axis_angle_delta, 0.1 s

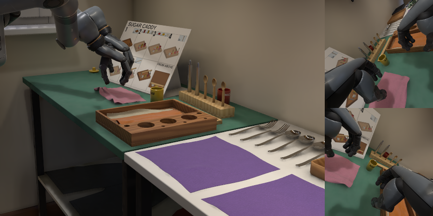R 461 235 915, 0 4 -100, 97 26 1, 35, tips 16 21 123, 26 73 125, 6 72 124, -15 73 121. L 449 401 919, 0 -4 -100, -99 13 -1, 35, tips 16 -21 124, 26 -73 125, 6 -73 125, -15 -73 121. Base. Camera 704 -1253 1264, -5 96 -29, 100 5 2

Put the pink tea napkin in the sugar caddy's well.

right position: -0.3 3.1 -0.8; rotation: 0.03 0.01 1.00 9.3; gripper: 3.5; thumb: 0.0 0.0 0.0; index: 0.0 0.0 0.0; middle: 0.0 -0.1 0.0; ring: 0.0 -0.1 0.0
left position: -2.9 3.0 -0.8; rotation: -0.02 0.05 1.00 9.5; gripper: 3.5; thumb: 0.0 0.0 0.0; index: 0.0 0.0 0.0; middle: 0.0 -0.1 0.0; ring: 0.0 -0.1 0.0
